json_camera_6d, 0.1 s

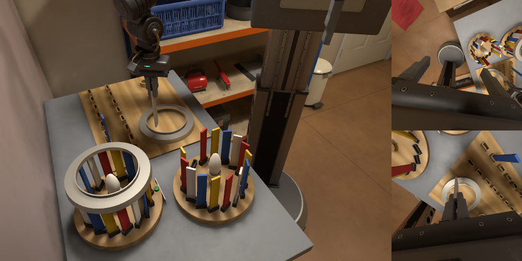R -133 -118 880, -1 73 68, -99 -9 9, 5. L 288 -157 483, 0 73 68, -99 -10 10, 110. Base. Camera 759, 0 -73 -68
{"right": {"position": [-0.133, -0.118, 0.880], "rotation": [-0.127, 0.675, -0.727, -0.992, -0.091, 0.090], "gripper": 0.005}, "left": {"position": [0.288, -0.157, 0.483], "rotation": [-0.141, 0.674, -0.725, -0.990, -0.096, 0.103], "gripper": 0.110}, "base": [0.000, 0.000, 0.000]}

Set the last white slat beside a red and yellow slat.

{"right": {"position": [-0.083, -0.084, 0.849], "rotation": [-0.217, 0.666, -0.714, -0.976, -0.149, 0.157], "gripper": 0.000}, "left": {"position": [0.288, -0.157, 0.483], "rotation": [-0.141, 0.674, -0.725, -0.990, -0.097, 0.102], "gripper": 0.110}, "base": [0.000, 0.000, 0.000]}
